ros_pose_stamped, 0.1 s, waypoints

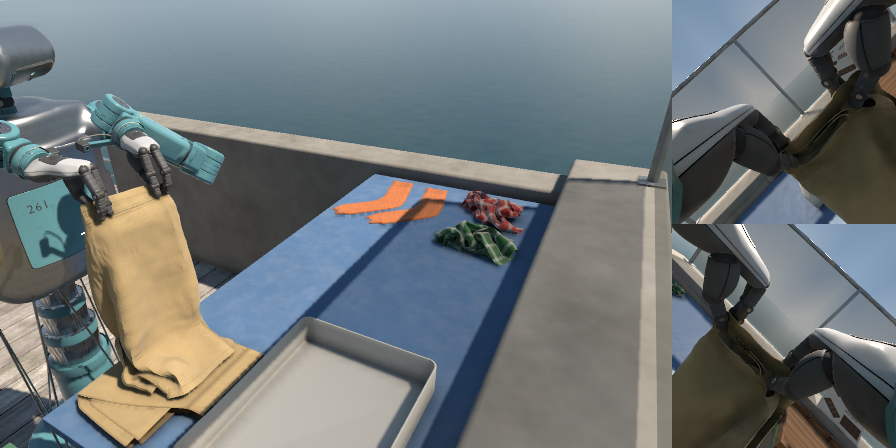R 476 -103 383, 47 9 -88, 86 16 48, 0, tips 21 34 125, 21 52 126, 4 47 125. L 492 16 383, 46 -13 -88, -85 22 -48, 0, tips 14 -35 125, 22 -50 126, 3 -49 125. Base. Camera 1242 -589 752, -44 78 -46, 88 48 -3
right_pose: {position: {x: 0.4762, y: -0.1033, z: 0.3831}, orientation: {x: 0.620, y: 0.744, z: 0.190, w: 0.159}}
right_gripper: {position: 0.0000}
right_thumb: {thumb_x: 0.0208, thumb_y: 0.0343, thumb_z: 0.1246}
right_index: {index_x: 0.0211, index_y: 0.0517, index_z: 0.1260}
right_middle: {middle_x: 0.0042, middle_y: 0.0465, middle_z: 0.1254}
left_pose: {position: {x: 0.4924, y: 0.0158, z: 0.3828}, orientation: {x: -0.592, y: 0.768, z: -0.196, w: 0.149}}
left_gripper: {position: 0.0000}
left_thumb: {thumb_x: 0.0143, thumb_y: -0.0354, thumb_z: 0.1249}
left_index: {index_x: 0.0215, index_y: -0.0505, index_z: 0.1257}
left_middle: {middle_x: 0.0026, middle_y: -0.0489, middle_z: 0.1247}
base: {forward: 0.0000, left: 0.0000, turn_left: 0.000}

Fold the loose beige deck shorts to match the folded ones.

right_pose: {position: {x: 0.4606, y: -0.1061, z: 0.3531}, orientation: {x: 0.610, y: 0.768, z: 0.153, w: 0.123}}
right_thumb: {thumb_x: 0.0203, thumb_y: 0.0711, thumb_z: 0.1067}
right_index: {index_x: 0.0182, index_y: 0.0242, index_z: 0.1113}
right_middle: {middle_x: 0.0053, middle_y: 0.0348, middle_z: 0.1179}
left_pose: {position: {x: 0.4700, y: 0.0150, z: 0.3528}, orientation: {x: -0.613, y: 0.766, z: -0.151, w: 0.122}}
left_thumb: {thumb_x: 0.0197, thumb_y: -0.0745, thumb_z: 0.1051}
left_index: {index_x: 0.0176, index_y: -0.0248, index_z: 0.1115}
left_middle: {middle_x: 0.0052, middle_y: -0.0384, middle_z: 0.1186}
base: {forward: 0.0000, left: 0.0001, turn_left: 0.000}
